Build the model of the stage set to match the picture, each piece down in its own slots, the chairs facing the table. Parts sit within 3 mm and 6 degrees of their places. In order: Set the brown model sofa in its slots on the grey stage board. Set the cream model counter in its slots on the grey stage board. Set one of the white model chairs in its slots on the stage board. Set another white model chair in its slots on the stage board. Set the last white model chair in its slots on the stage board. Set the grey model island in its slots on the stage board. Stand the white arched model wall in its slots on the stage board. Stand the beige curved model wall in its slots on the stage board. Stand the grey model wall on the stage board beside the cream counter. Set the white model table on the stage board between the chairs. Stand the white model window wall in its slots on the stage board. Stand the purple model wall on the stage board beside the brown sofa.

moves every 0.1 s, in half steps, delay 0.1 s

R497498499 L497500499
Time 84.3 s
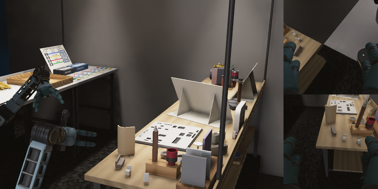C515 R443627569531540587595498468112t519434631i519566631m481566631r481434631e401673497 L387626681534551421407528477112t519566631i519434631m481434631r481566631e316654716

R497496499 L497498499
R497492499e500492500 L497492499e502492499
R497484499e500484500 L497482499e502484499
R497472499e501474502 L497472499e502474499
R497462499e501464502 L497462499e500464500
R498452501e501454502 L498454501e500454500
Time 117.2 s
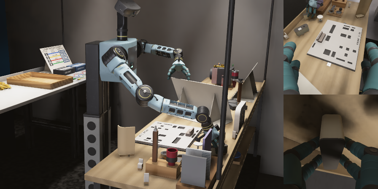C515 R603686688543589517464500593023t519481631i519520631m481519631r481480631e506618694 L563619825495553415400500506112t519566631i519434631m481434631r481566631e499582909

R497490499500498500500
R496474500500494500500
R490456503499482498500
R478440510499466498500
R458432519499450498500
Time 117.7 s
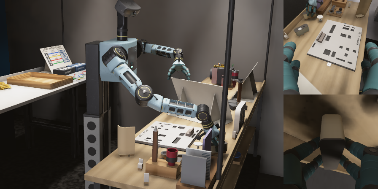C515 R602683689543589518460500592022t519482631i519520631m481519631r481481631e506618693 L563619825495553415400500506112t519566631i519434631m481434631r481566631e499582909

R437430530499434498500
R416436542499424498500
R403444548501416497500
R394456552501414497500
R389464556501412497500e449504469
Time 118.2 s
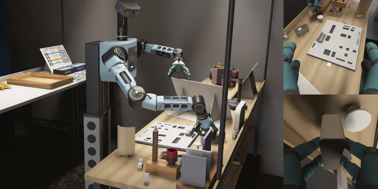C515 R590671696533588533425503566021t519482631i519520631m481519631r481481630e496618684 L563619825495553415400500506112t519566631i519434631m481434631r481566631e499582909

R388472557501412497500
R386476558502410499500
R386482558504412498500
R386486558504412498500
R387492560504412498500
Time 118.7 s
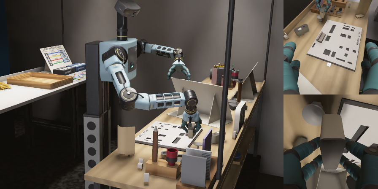C515 R568666707511588546401505515021t519482631i519520631m481519631r481481630e486618678 L563619825495553415400500506112t519566631i519434631m481434631r481566631e499582909

R387496560504412498500
R385500561504410500500
R385504561504412500500
R386508563504412500500
R386514563504412500500
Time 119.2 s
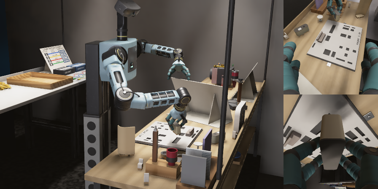C515 R547665718486588546409507460021t519482631i519520631m481519631r481481630e481618675 L563619825495553415400500506112t519566631i519434631m481434631r481566631e499582909

R390522561503414501500e491516509
R395532558503414501500
R407542551504422503500
R426550540504430503500
R449552528503446501500
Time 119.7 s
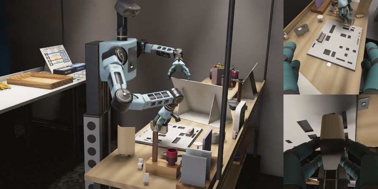C515 R527671729463587533443508418021t519482631i519520631m481519631r481481630e478620676 L563619825495553415400500506112t519566631i519434631m481434631r481566631e499582909

R470552516503464501500
R485542506
hold
hold
hold
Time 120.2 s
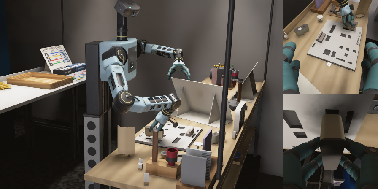C515 R522679731457586526461508408021t519482631i519520631m481519631r481481630e480623679 L563619825495553415400500506112t519566631i519434631m481434631r481566631e499582909

hold
hold
R500502500
R500506500502496499500
R500510500501494497500
R500512500501494497500
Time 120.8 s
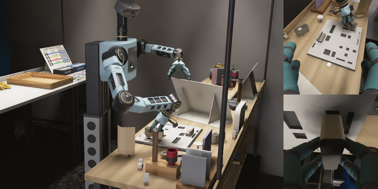C515 R522680732457586526462509408021t519482631i519520631m481519631r481481630e480623679 L563619825495553415400500506112t519566631i519434631m481434631r481566631e499582909

R499514498
R501510497
R501506497
R502504499498500496500
R498502501498500492500
